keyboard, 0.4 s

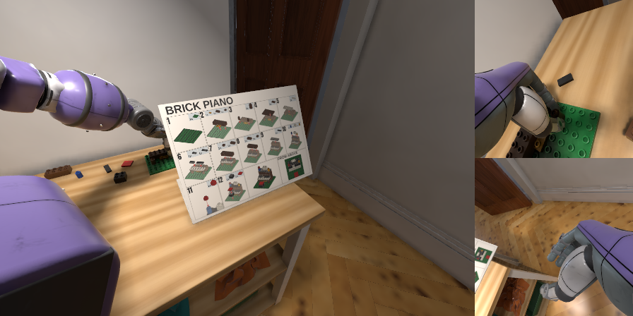R 475 129 43, -75 56 35, 64 48 59, 37, tips 15 21 124, 24 73 125, 6 72 125, -10 40 66. L -240 377 567, 0 100 1, -24 1 -97, 4, tips 15 -32 124, 17 -57 125, 7 -45 63, -10 -43 56. Base. Head 35 35. Camera 400, 0 57 82, 100 0 0

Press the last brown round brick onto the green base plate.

L> a1 r4 w1 z4 thumb 0 11 2 index 0 -11 2
